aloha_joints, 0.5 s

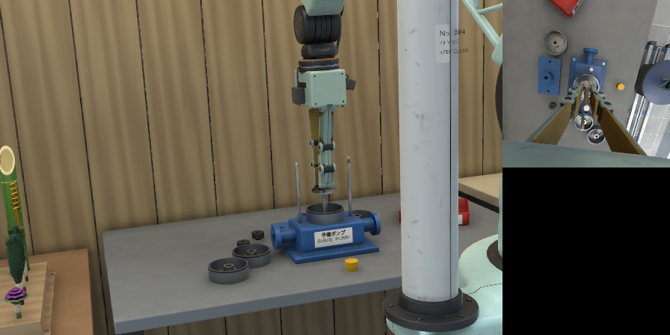R joints 0 46 95 0 40 -90, 860 1 174, -1 0 -100, -100 0 1, 21. Torso joints 164. Camera -583 512 536, 95 -23 -21, -24 -97 -6
[-0.001, 0.808, 1.650, 0.004, 0.690, -1.575, 0.12, 0.164]

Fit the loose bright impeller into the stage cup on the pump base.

[-0.001, 0.880, 1.665, 0.001, 0.599, -1.572, 0.06, 0.164]
